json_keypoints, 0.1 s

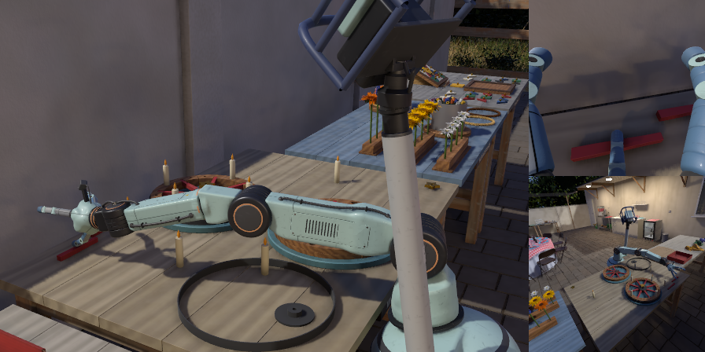R 891 146 100, 95 -18 -25, -29 -83 -48, 142, tips 0 -80 146, 70 40 147, -69 40 147. Base. Camera -299 1152 753, 46 -82 -34, -87 -49 1
{"arm": {"points": [777.0, 168.3, 130.7, 914.3, 213.4, 139.5, 867.7, 79.5, 60.9], "thumb": [0.0, -80.4, 146.3], "index": [70.2, 40.1, 146.6], "middle": [-69.2, 40.4, 146.8]}, "base": [0.0, 0.0, 0.000]}

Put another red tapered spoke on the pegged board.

{"arm": {"points": [777.1, 168.3, 128.4, 914.4, 213.4, 137.3, 867.8, 79.5, 58.6], "thumb": [0.0, -80.5, 146.3], "index": [70.7, 40.7, 145.9], "middle": [-70.3, 40.4, 146.2]}, "base": [0.0, -0.1, 0.000]}
